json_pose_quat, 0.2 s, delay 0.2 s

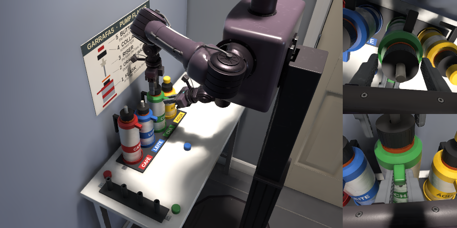R 420 -99 206, 87 3 -49, 3 -100 0, 17. L 485 -95 258, 0 0 -100, 24 -97 0, 66. Base. Camera -117 863 1111, 35 -65 -67, -88 -47 0
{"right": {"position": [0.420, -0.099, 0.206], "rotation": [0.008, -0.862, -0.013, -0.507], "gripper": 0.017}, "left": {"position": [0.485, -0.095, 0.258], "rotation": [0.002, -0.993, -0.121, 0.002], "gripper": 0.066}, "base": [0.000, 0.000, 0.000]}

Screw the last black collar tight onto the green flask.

{"right": {"position": [0.420, -0.099, 0.207], "gripper": 0.000}, "left": {"position": [0.485, -0.096, 0.258], "rotation": [0.002, -0.990, -0.139, 0.002]}}
